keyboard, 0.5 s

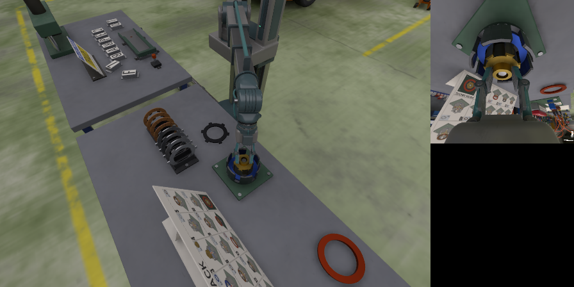R 95 639 392, -1 94 -34, 100 0 -1, 37. Base. Camera 735, -2 81 59, 100 2 0

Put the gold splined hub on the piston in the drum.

> f5 z15
